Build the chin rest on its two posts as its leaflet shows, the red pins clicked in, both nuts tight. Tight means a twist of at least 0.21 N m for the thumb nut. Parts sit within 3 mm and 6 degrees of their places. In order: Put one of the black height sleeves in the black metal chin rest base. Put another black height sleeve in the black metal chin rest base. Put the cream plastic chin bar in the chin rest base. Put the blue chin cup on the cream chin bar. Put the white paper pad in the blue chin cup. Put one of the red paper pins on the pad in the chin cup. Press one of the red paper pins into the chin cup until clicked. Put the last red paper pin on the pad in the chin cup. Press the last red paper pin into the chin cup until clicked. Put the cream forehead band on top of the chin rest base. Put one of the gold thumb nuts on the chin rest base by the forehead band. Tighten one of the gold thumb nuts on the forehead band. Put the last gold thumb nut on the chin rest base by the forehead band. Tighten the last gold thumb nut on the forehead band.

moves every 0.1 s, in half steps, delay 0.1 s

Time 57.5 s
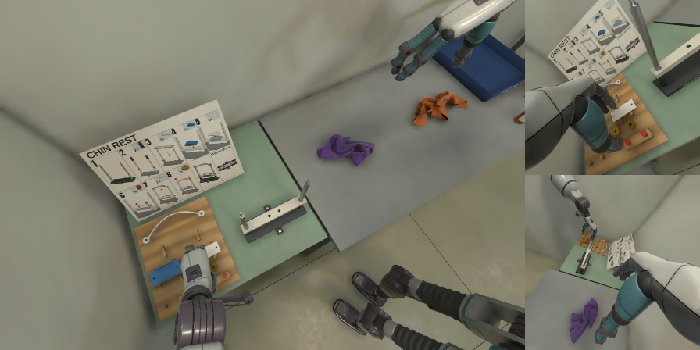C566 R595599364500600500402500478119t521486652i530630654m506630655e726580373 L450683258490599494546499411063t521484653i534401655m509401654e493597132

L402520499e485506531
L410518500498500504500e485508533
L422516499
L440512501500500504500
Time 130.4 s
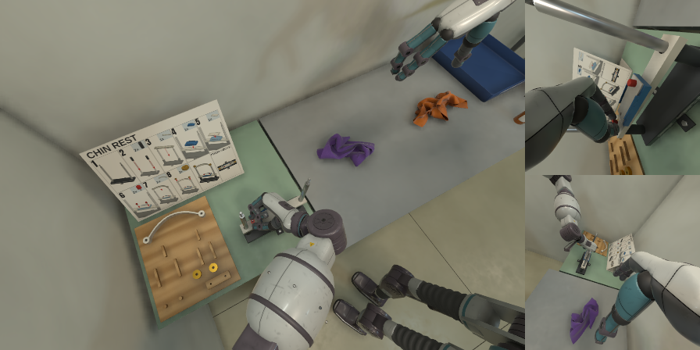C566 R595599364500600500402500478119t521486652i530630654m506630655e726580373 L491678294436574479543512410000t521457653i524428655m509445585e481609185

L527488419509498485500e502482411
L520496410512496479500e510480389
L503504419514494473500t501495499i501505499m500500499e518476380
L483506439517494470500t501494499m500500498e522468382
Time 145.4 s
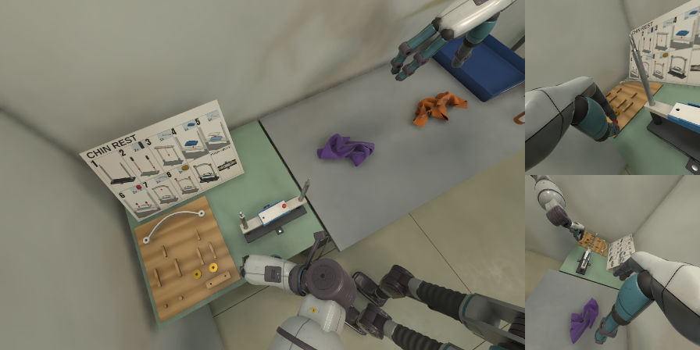C566 R595599364500600500402500478119t521486652i530630654m506630655e726580373 L492677265473595519596526507000t521458654i525430656m509445584e493623150

L539486529531482489500i500506498m500500501
L537486529531482491500e506530522
L535486533531482491500i501506498e504530526
L528488540531482491500i501505498e507536530
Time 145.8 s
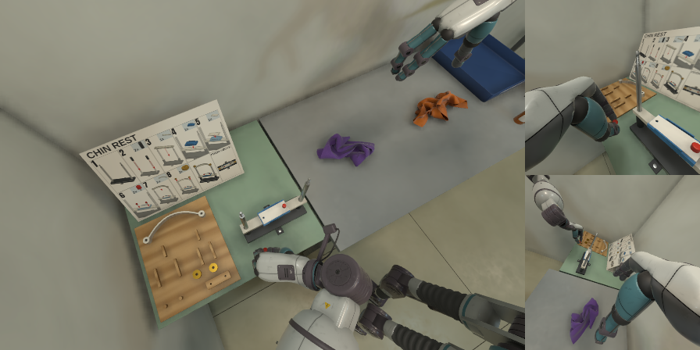C566 R595599364500600500402500478119t521486652i530630654m506630655e726580373 L501674272476589538596515525000t521458654i524430655m509445585e495630154

L507496560529484491500t500495498e508540541
L487502575528486494500t500494498e507538552
L476508574520490494500t500495499e504530550
L475512562514492497500t501494499e504524542
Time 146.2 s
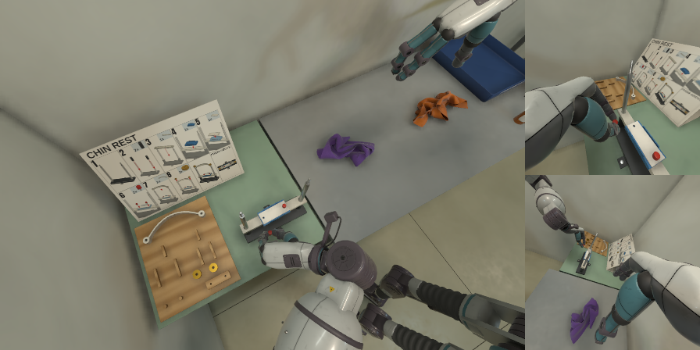C566 R595599364500600500402500478119t521486652i530630654m506630655e726580373 L501673286476581554593503537000t520458653i524430655m509445585e496638164

L482514542508496499500i501506498m500500499e502516528
L490514525504498500500t501493498i501507498m500500498e501510516
L495508510t501492498m500500497
L498502502t501494499i501505499
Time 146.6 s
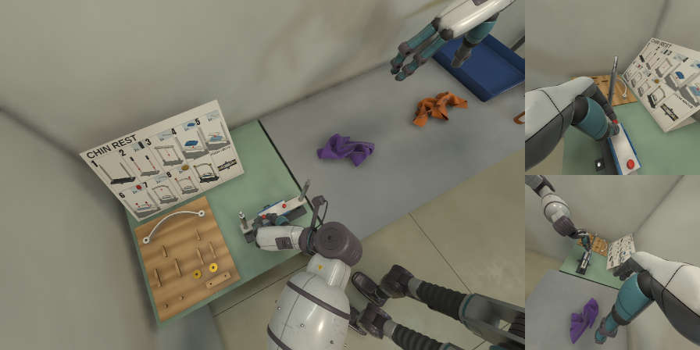C566 R595599364500600500402500478119t521486652i530630654m506630655e726580373 L498675294476579557592499540000t520458654i524430655m509445584e497640169

Lt501495499m500500501
hold
Lm500500502
hold
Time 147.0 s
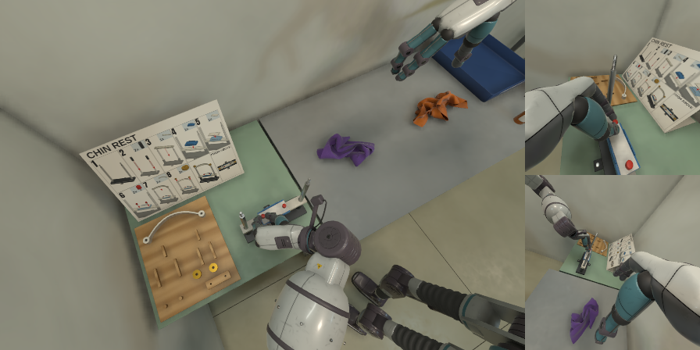C566 R595599364500600500402500478119t521486652i530630654m506630655e726580373 L498676294475578557592499540000t520458654i525430656m509445584e497640169

hold
L500502502500500498500
hold
L500504502500500498500
L500506500
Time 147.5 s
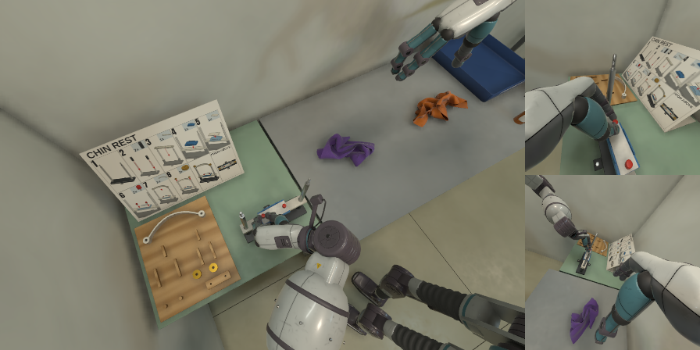C566 R595599364500600500402500478119t521486652i530630654m506630655e726580373 L498676295476579557592498540000t520458654i525430656m509445584e497640169

L500506500
L500504500
L500504500
L500506500
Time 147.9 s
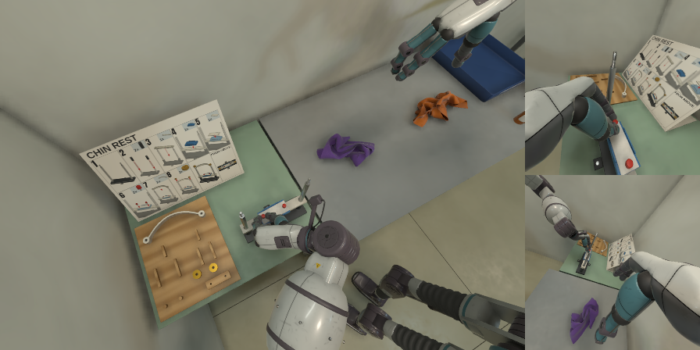C566 R595599364500600500402500478119t521486652i530630654m506630655e726580373 L498677295477579557592498540000t520458654i525430656m509445584e497641169

L500508500
L500506500
L500504500
Lt500494498m500500501
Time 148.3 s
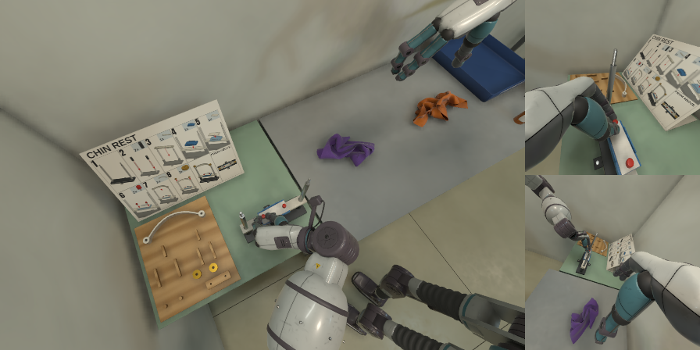C566 R595599364500600500402500478119t521486652i530630654m506630655e726580373 L498678295477579557592498540000t521458654i525430655m509445584e497641169

Li501506498m499500500
Lt500493498i501507498m500500499
Lt500492498i501508498m500500497
Lm500500497
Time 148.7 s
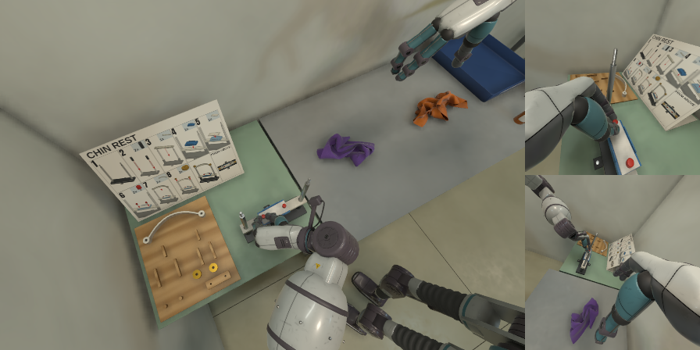C566 R595599364500600500402500478119t521486652i530630654m506630655e726580373 L498678295477579557592498540000t521458653i525430655m509445583e497641169

Li501508497m500500497
Lm500499497
Lt500494498i500506498m500499498
Lt500498500i500502500m500500501
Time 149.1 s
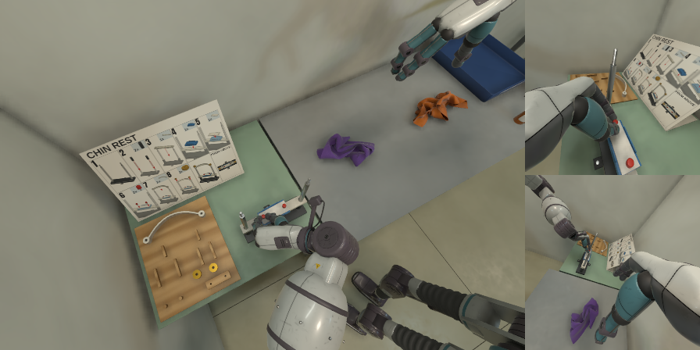C566 R595599364500600500402500478119t521486652i530630654m506630655e726580373 L498678295477579557592498540000t521458653i525430655m509444580e497641169

Lt500501500i500500501
Li501500500
Lt500501500i500499500
Lt500501500
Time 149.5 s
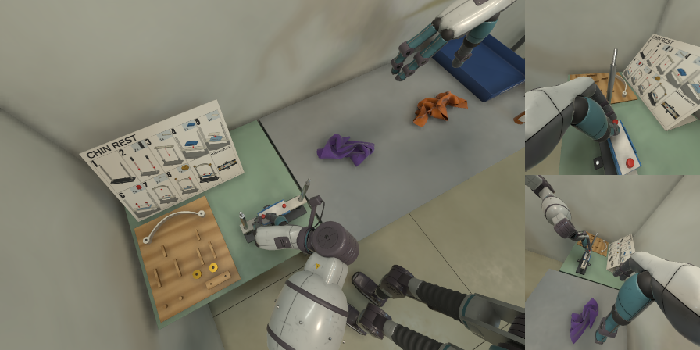C566 R595599364500600500402500478119t521486652i530630654m506630655e726580373 L498678295477579557592498540001t521459654i525429656m509445581e497641169

Lt500504500i500497500
Lt500508500i499491499m500501504
Li499492499m500501507
Lt500506499i499495499m500501507
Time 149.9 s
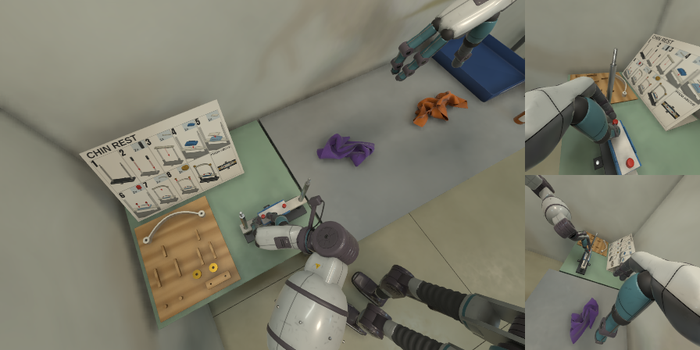C566 R595599364500600500402500478119t521486652i530630654m506630655e726580373 L498678295477579557592498540010t521464654i524422655m509446585e497641169

L500498500i499500500m500500506
L500486500t500501500m500500503
L500474502t500497500m500499504
L507474505t500495501i500504500
